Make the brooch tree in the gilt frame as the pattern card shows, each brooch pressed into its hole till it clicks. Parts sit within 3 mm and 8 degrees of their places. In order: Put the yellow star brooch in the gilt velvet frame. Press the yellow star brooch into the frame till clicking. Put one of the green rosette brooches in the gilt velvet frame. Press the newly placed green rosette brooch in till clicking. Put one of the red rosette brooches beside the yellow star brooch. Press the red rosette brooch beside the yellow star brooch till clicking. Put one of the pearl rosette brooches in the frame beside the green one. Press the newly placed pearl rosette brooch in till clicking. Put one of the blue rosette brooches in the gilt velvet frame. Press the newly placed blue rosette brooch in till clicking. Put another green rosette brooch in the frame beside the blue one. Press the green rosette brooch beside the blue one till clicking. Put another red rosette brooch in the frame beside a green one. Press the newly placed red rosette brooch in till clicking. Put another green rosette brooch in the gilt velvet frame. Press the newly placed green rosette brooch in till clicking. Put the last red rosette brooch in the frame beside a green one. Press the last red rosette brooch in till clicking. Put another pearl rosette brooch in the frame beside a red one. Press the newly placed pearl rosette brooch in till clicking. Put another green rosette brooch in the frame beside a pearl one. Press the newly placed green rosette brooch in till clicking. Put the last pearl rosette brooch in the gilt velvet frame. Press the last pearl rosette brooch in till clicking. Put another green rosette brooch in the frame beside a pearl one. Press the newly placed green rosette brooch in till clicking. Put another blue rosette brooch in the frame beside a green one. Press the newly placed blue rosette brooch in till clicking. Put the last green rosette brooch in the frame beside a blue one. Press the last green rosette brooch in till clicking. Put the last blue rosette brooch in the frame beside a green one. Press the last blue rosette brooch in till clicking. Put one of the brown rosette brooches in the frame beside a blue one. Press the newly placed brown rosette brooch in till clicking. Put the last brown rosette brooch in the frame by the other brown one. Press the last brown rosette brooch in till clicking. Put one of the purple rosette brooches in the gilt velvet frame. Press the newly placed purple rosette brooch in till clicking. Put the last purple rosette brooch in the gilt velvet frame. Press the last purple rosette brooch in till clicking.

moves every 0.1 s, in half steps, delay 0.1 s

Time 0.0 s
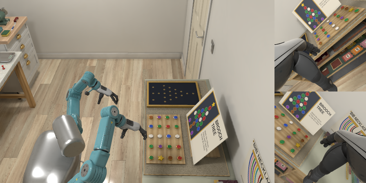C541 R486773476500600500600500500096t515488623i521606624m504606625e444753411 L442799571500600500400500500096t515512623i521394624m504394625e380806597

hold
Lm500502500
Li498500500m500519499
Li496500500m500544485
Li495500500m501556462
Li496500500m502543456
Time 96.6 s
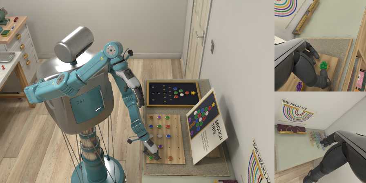C541 R489692466500600500561500420096t515488623i521606624m504606625e416687483 L511840490500600500420501560022t516479607i517428608m507456574e479797577

L500528500t501496500i501505500
L500516500i500505500
L500506500t500497500i500505500
Lt500499500i500502500
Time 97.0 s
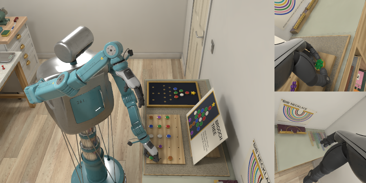C541 R489692466500600500561500420096t515488623i521606624m504606625e416687483 L511844490500600500420501560016t517476607i517433608m507456574e478797577

Lt500500499i500501499
L499506502t500497498i500503498m500500497
Lt500496498i501505498
Lm500500497
L499502502t500496499i501506499m500500497
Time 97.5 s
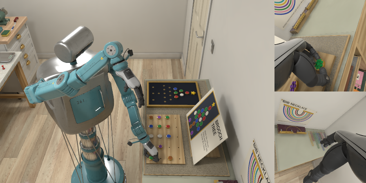C541 R489692466500600500561500420096t515488623i521606624m504606625e416687483 L511844490500600499420501560015t517475606i517434607m507456571e478797577

L500496500m500500497
L500488500m500500497
L500476500m500500497
L502468501
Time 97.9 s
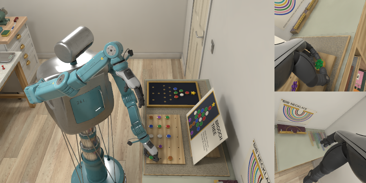C541 R489693466500600500561500420096t515488623i521606624m504606625e416687483 L511843490500600500420500560014t517474607i518434608m507456568e478797577

L502468501t500496498i501507497m500500497
L502468505
L508474531500498500500m500500497
L516482559502494501500
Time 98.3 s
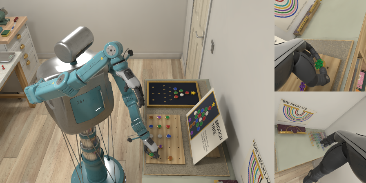C541 R489693465500600500561500420096t515488623i521606624m504606625e416687483 L512836491500600500420501560014t517474607i517434608m507456565e479797577

L523490586502490501500
L528496602499488502500
L530500609500488500500e508490599
L530502607500488500500
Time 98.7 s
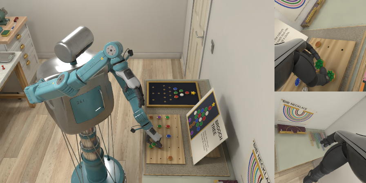C541 R489693466500600500561500420096t515488623i521606624m504606625e416687483 L517834511500600499416500554014t517474607i517434608m507456563e480797592

L530502607500490500500
L530500607502490501500
L528500607502488501500
L528500607500488500500
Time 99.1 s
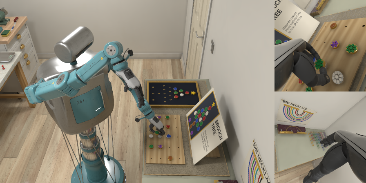C541 R489692466500600500561500420096t515488623i521606624m504606625e416687483 L523834534500600500412500547014t517474607i517434608m507456563e480792614

L530500609500488500500
L530502609502488501500
L530502607503488499500
L530500607501488498500e479444569
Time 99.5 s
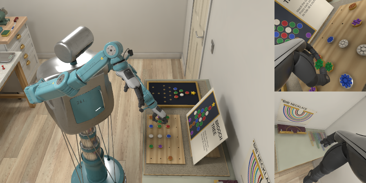C541 R489692466500600500561500420096t515488623i521606624m504606625e416687483 L529834557499600500408500539014t517474607i517434608m507456563e477783632

L530500609500488500500
L530502609500488500500
L530502607502488501500
L528500607502488501500
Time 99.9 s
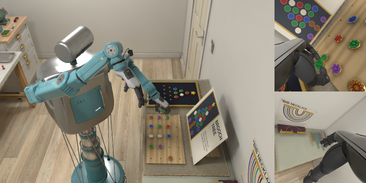C541 R489693466500600500561500420096t515488623i521606624m504606625e416687482 L536834581500600499405500531014t517474607i517434608m507456563e471771646

L530500609501488498500
L530500609501488498500e464474523
L530500607500488500500e460494511
L530500607502488501500e463506501
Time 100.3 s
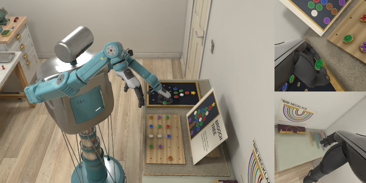C541 R489693466500600500561500420096t515488623i521606624m504606625e416687482 L542834604500600499403500523014t517474607i517434608m507456563e465762653

L530502609503488499500e469510497
L530502609501488498500e477514493
L528500609500488500500e486520491
L530500607500490500500e497524486
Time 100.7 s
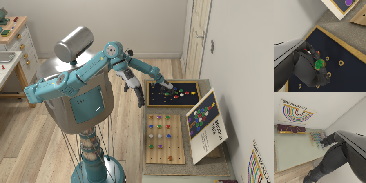C541 R489693466500600500561500420096t515488623i521606624m504606625e416687482 L548834628500600499401500514014t517474607i517434608m507456563e459763653

L528502607502490501500e506526483
L528502602503488499500e519512490
L522506583503490499500
L516506559501494498500
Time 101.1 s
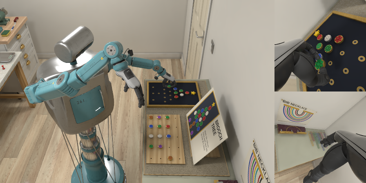C541 R489692466500600500561500420096t515488623i521606624m504606625e416687482 L554835650500600499400500506014t517474607i517434608m507456563e461767650

L508506531
hold
L500500500502500501500
hold
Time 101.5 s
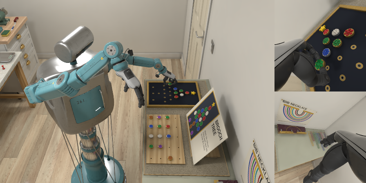C541 R489693466500600500561500420096t515488623i521606624m504606625e416687482 L556835656500600499400500504014t517474607i517434608m507456563e464767650

L500502500
L499512497
L497522497
L498526499
